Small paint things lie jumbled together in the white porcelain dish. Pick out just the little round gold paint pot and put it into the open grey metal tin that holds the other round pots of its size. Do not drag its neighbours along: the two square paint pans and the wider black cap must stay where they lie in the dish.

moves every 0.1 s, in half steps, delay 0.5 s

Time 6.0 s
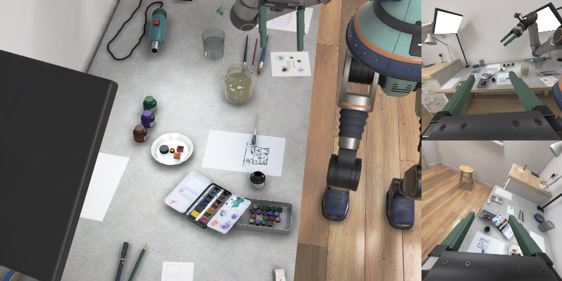C548 R534739535498550413403478490080e516773612 L638747513400507500500509600080e720798552

hold
R494502498500502500500
R485506497501506498500
R467514495503512495500
R452522492503518492500
R442530490505524489500
R435534490506530487500
R436536491506534487500
R441534491506536487500
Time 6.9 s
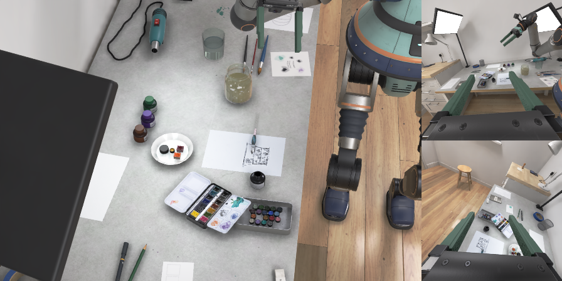C548 R531740534496550414403479493080e516773613 L638747513400507500500509600080e720798552

R445534492507536486500
R447534493507536486500
R450536495507536486500
R453534497507536486495
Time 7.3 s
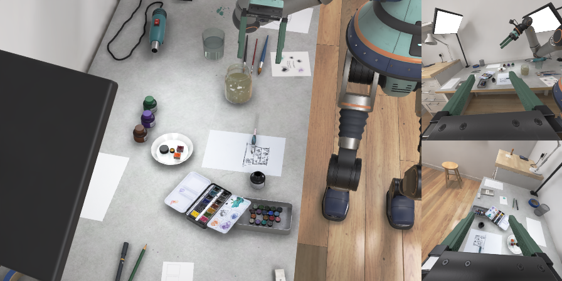C548 R518747532484555418401487511080e517776614 L638747513400507500500509600080e720798552

R456534497506536487500
R457534495506536487495
R459534496506536485500
R460536499506536485500
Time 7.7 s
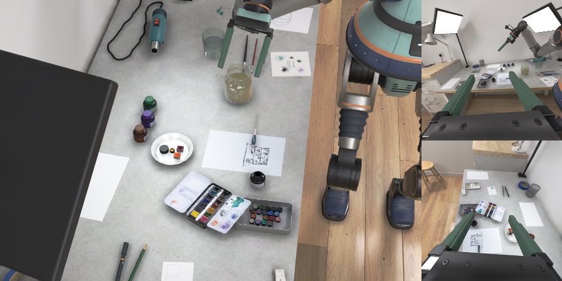C548 R506754531469562427407496537080e517776616 L638747513400507500500509600080e720798552

R461536498507534486500
R461536498507534486495
R462538499507536486500
R465538498507534486500e482452498
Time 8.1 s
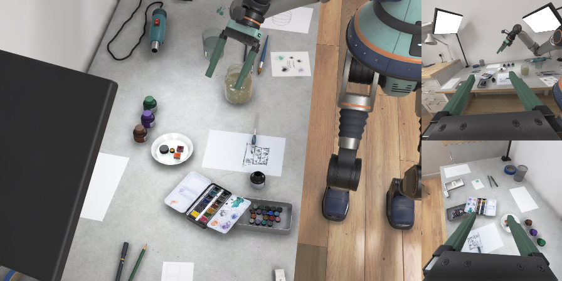C548 R497762530458569441420503560073e515772615 L638747513400507500500509600080e720798552

R466540496507534486500e481438497
R467542499507534486495e486452488
R467542499505536486500
R467544499505536486500
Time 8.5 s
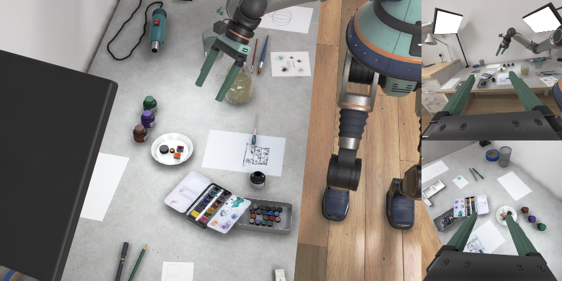C548 R488770529452577457440508579068e513767613 L638747513400507500500509600080e720798552

R465546498507534486500
R466548496507534486500
R466554496506534487500e510522449
R465560498506536487500e510512453
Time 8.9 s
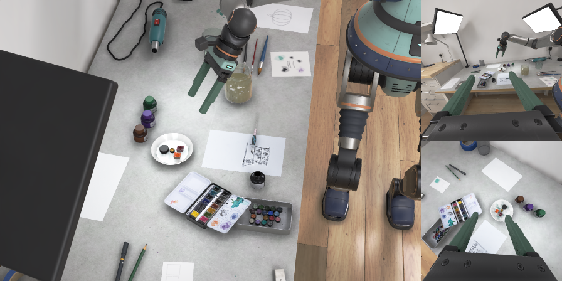C548 R481778529452584474463508593063e509756612 L638747513400507500500509600080e720798552

R467564499506534487500e511512455
R468570498506532487500e511506455
R471572500506524492500e509504465
R476564500e510512482
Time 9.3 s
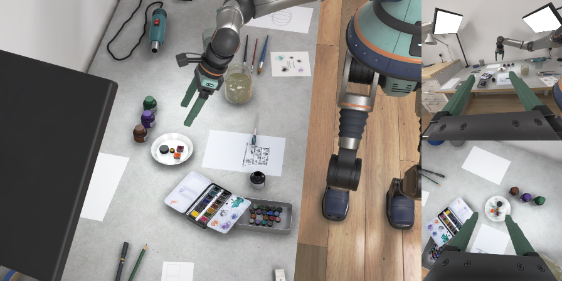C548 R473789529457590490490506599063e511760602 L638747513400507500500509600080e720798552

R484548502500502500500e506514494
R493534500
R496516499
hold
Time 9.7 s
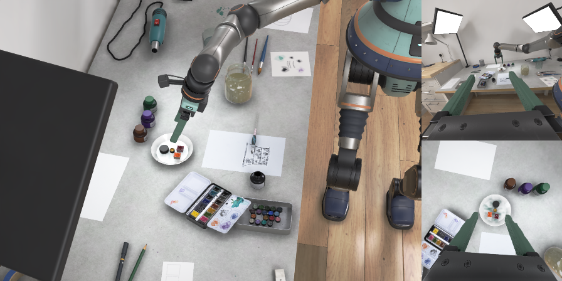C548 R466804529465594505516501599063e513762591 L638747513400507500500509600080e720798552

hold
R500502500500500500493
R501504503
R500508507500500500475
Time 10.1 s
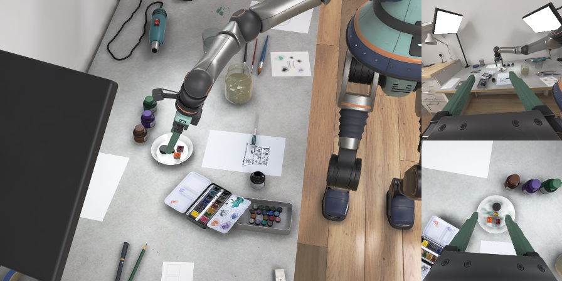C548 R463813529466594506518500598063e514764589 L638747513400507500500509600080e720798552

R498516511
R497524512498500499478
R497528512
R497530512
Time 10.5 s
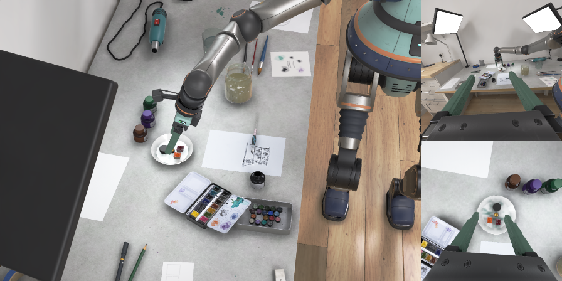C548 R463814529466594506518500598056e515765589 L638747513400507500500509600080e720798552

R499530509
R499528504
R502524501
R502518501
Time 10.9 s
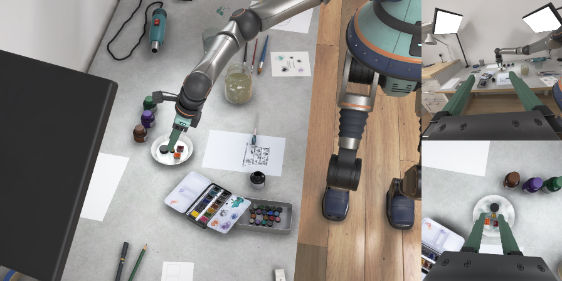C548 R463818531466594506518500598025e514766591 L638747513400507500500509600080e720798552

R500512500
R500506500
R500502500
R500500500500500500485
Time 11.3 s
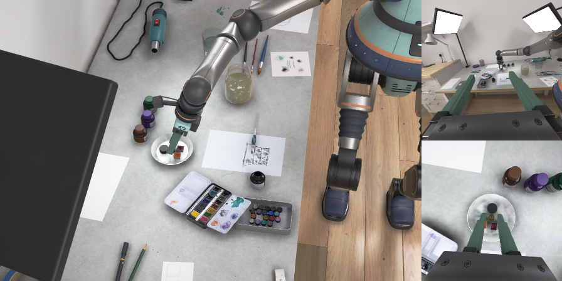C548 R462824533466594506518500598025e514767593 L638747513400507500500509600080e720798552

hold
hold
hold
hold
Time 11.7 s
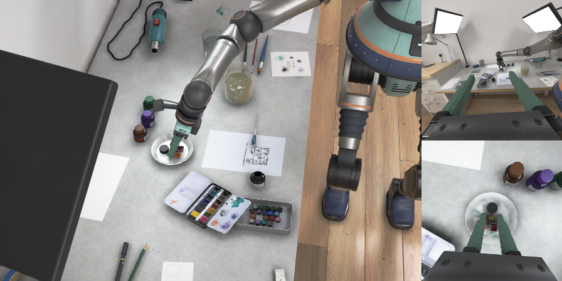C548 R462826533466594506518500598025e515768593 L638747513400507500500509600080e720798552

hold
R501492498
R504482498
R512466493
R522456489500496500500
R542452473500486500500
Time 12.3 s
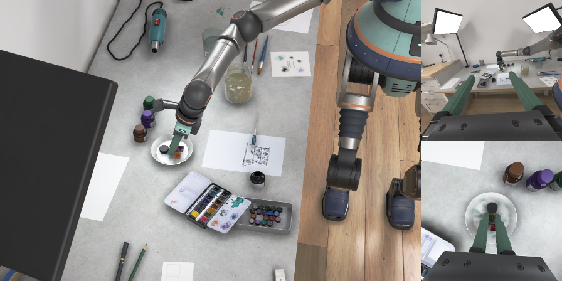C548 R462826533466594506518500598014e515768593 L638747513400507500500509600080e720798552

R559454460500474500500
R566466453501468498500
R565478450501466498500
R562486450500464500500
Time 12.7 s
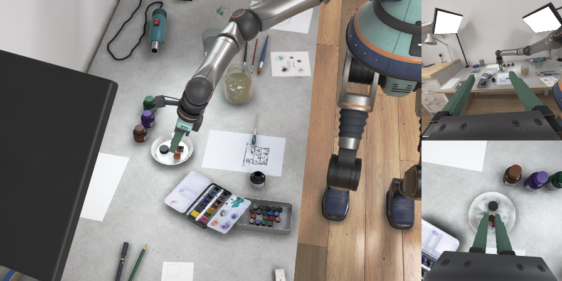C548 R464821532466594506518501598014e514767593 L638747513400507500500509600080e720798552

R560492454500462500500
R555496458500464500500
R555496458500464500500
R554498459498464499500
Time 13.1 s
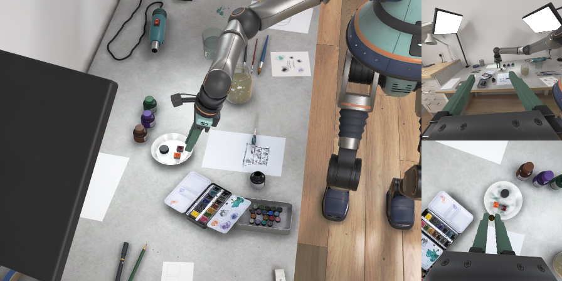C548 R476812523466594499498500600014e514766592 L638747513400507500500509600080e720798552

R552500458498464499500
R552502458500464500500
R551502460500464500500
R553502461500464500500
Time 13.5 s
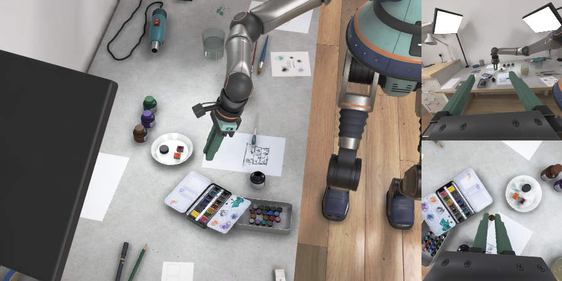C548 R489810513467594490471500596014e515767589 L638747513400507500500509600080e720798552

R554504459500464500500
R555504458500464500500
R555506458500464500500
R558506457498464499500
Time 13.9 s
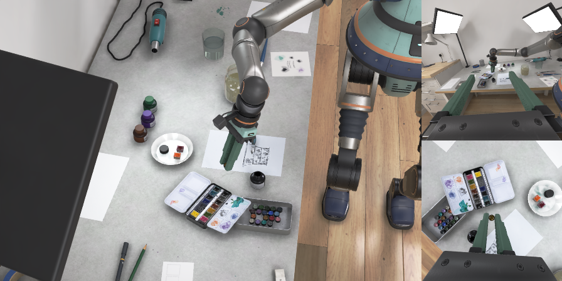C548 R501810504471594481446500584014e517768585 L638747513400507500500509600080e720798552

R562510455500464500500
R563512453500466500500
R563512453500468500500e530512462
R559512460500474500500e531512465
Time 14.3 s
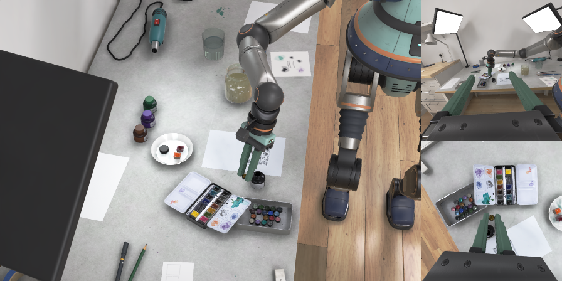C548 R512811495477594475425500567014e520770580 L638747513400507500500509600080e720798552

R551512464500480500500
R534510475500486500500
R520506485498492499500
R509502494
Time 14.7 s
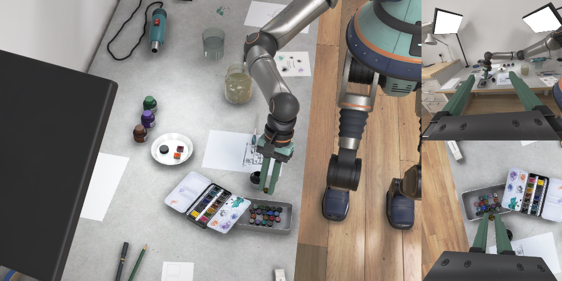C548 R526814485485594470411500545014e524771573 L638747513400507500500509600080e720798552

hold
R500500500
hold
hold
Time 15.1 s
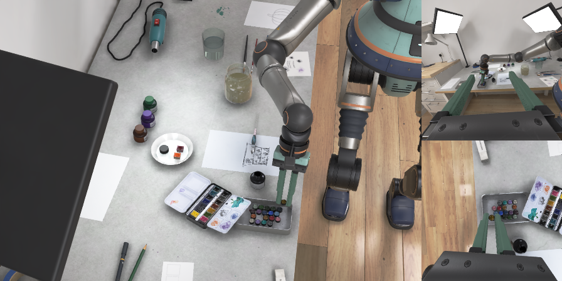C548 R535816478489594468405500532014e530773567 L638747513400507500500509600080e720798552

R497500493500498500500
R495500487499496502500
R494502474499492502500
R490506464499486502500
R489516463500486500500
R491526470500490500500
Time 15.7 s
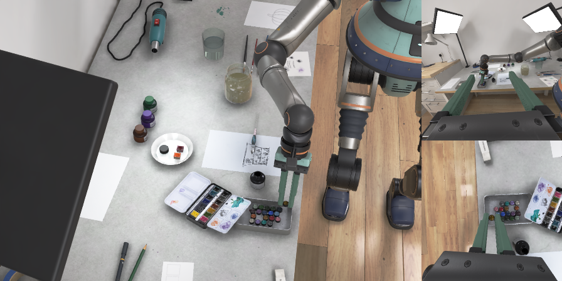C548 R536816478490594467405501531014e531773566 L638747513400507500500509600080e720798552

R495532482499494502500
R498534492
R498530499
R500524500
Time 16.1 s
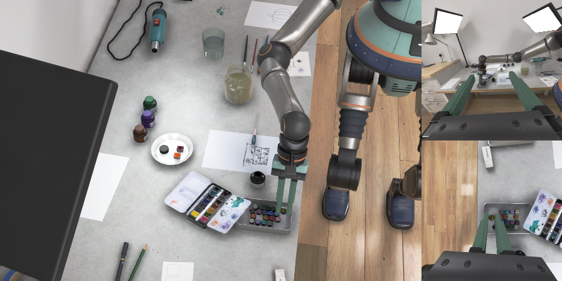C548 R534817472492594466403500524014e533772563 L638747513400507500500509600080e720798552

R500516500
R500510500
hold
hold
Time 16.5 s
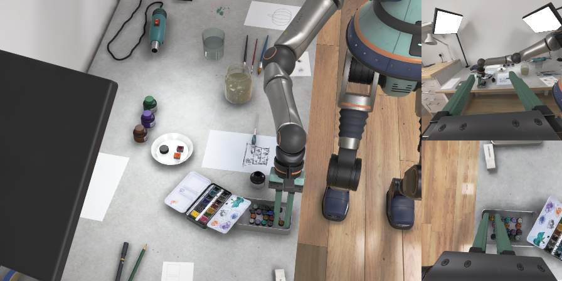C548 R533824468493594466402500520014e536772560 L638747513400507500500509600080e720798552

R500502500500500500510
R500502500500500500504
R500500500
R500494500
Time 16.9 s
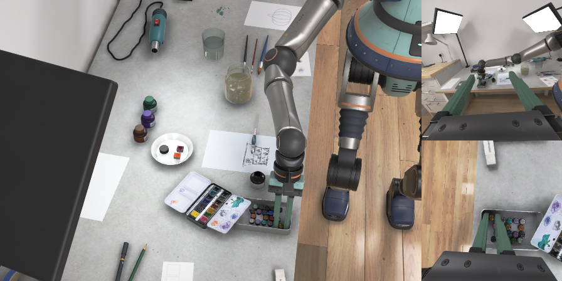C548 R533827468493594466402500520014e537773560 L638747513400507500500509600080e720798552

R500482500
R500464500
R501448503
R501434506
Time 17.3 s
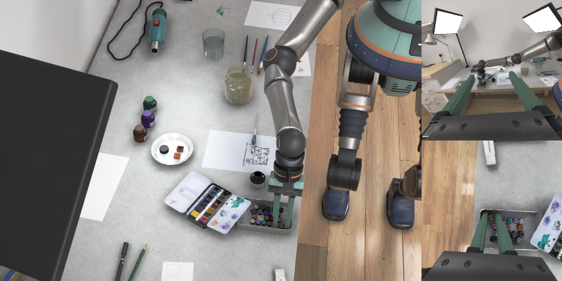C548 R533827468493594466402500520018e537773560 L638747513400507500500509600080e720798552

R500422507500500500540
R500424510500500500540
R501430513503500499540
R503444514503500499540
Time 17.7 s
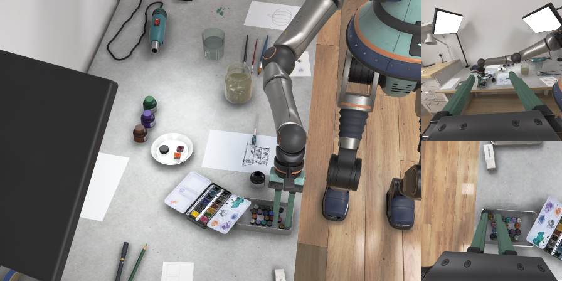C548 R533822468493594466402500520018e536772560 L638747513400507500500509600080e720798552

R503456509500500500540
R503472507
R501484506
R501492503
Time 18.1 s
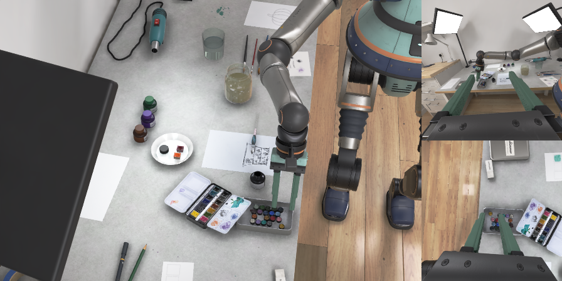C548 R533806470493594466402500520035e532767560 L638747513400507500500509600080e720798552

hold
hold
hold
hold
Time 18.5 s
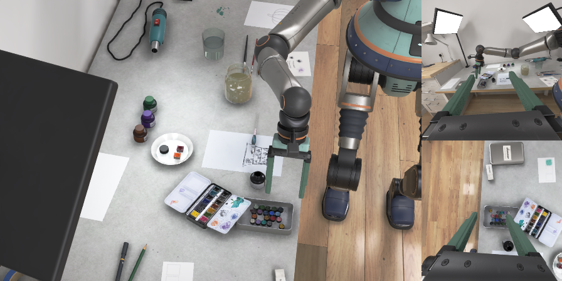C548 R534797472493594466402500520071e531763560 L638747513400507500500509600080e720798552

hold
hold
hold
hold
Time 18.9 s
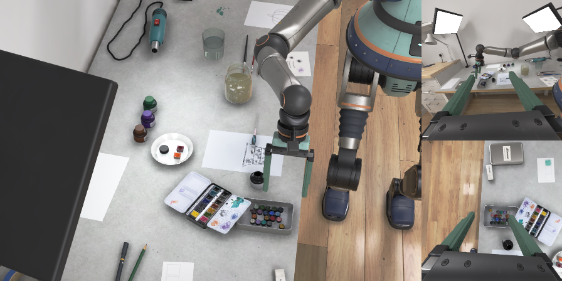C548 R534797473493594466402500520080e530763560 L638747513400507500500509600080e720798552

hold
hold
hold
hold
